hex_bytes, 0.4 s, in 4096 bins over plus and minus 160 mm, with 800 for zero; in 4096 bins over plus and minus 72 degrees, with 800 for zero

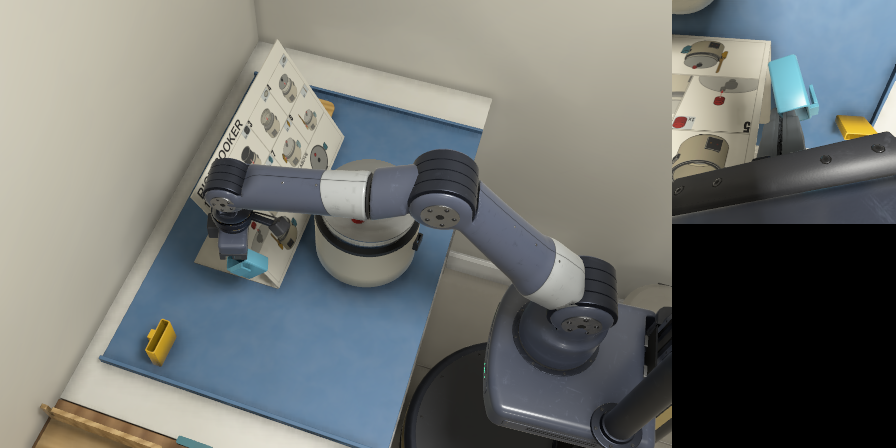R -178 1155 667, -5 100 4, 2 4 -100, 2. Base. Camera 2199, 0 85 53, 100 0 0

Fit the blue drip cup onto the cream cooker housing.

A344CE7985E36E34DFFFF800800800
